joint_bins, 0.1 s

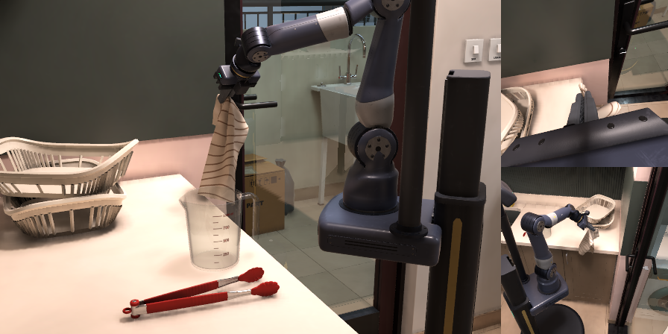R joints -24 1 102 -47 58 -101, 475 42 266, 60 -41 -69, -58 -82 -2, 4. Torso joints 521. Camera -167 1475 520, 35 -89 -28, -93 -36 -1

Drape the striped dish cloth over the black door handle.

139 122 135 127 124 126 11 128
